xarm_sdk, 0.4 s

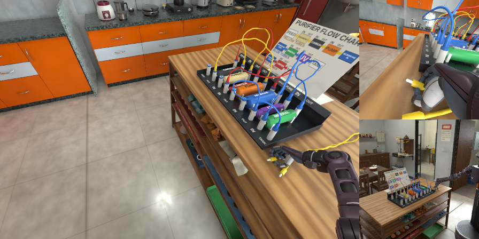R 546 -300 0, -13 51 -85, 95 32 5, 5, tips 15 29 90, 15 56 91, 5 36 61, -8 34 55, -18 33 50. Base. Head 10 46. Camera 130 11 608, 69 13 -72, 18 -98 0
arm.set_servo_cartesian([545.9, -300.4, -0.2, 176.5, -31.8, 110.5])
arm.set_gripper_position(50)
arm.move_thumb(15.0, 28.7, 90.5)
arm.move_index(14.9, 55.6, 91.4)
arm.move_middle(5.5, 36.4, 61.4)
arm.move_ring(-8.2, 33.8, 55.1)
arm.move_little(-18.1, 33.2, 49.6)
base.move(0.0, 0.0, 0.0)
head.move(10.2, 45.7)

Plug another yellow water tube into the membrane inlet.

arm.set_servo_cartesian([545.4, -300.3, 1.8, 176.6, -31.9, 110.5])
arm.set_gripper_position(0)
arm.move_thumb(17.1, 46.7, 79.4)
arm.move_index(18.3, 35.0, 80.5)
arm.move_middle(5.4, 36.5, 56.4)
arm.move_ring(-8.2, 33.8, 51.6)
arm.move_little(-17.2, 34.2, 46.2)
base.move(-0.1, -0.2, 0.0)
